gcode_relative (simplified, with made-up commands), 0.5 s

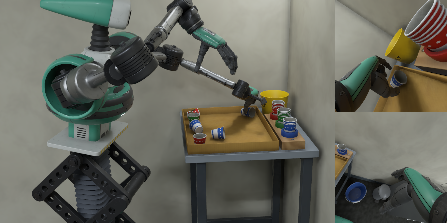R 431 -6 388, 0 0 -100, 100 0 0, 96, tips 15 -12 123, 21 106 124, 4 106 125, -13 107 122, -28 104 102. L 461 637 59, -18 48 -86, -37 -85 -39, 40, tips 15 -9 124, 15 -85 125, 6 -44 74, -10 -41 66, -22 -39 60. Base. Camera 719 -1469 748, -28 91 -32, 96 28 -4

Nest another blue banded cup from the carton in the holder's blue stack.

T2 G91 G1 X4.3 Y8.5 Z-23.6 A-0.1 B0.6 C-0.5 S33.2
T2 M100 (thumb) -0.3 -6.2 0.0
T2 M100 (index) 0.0 6.2 0.0
T2 M100 (ring) 0.0 0.0 -1.0
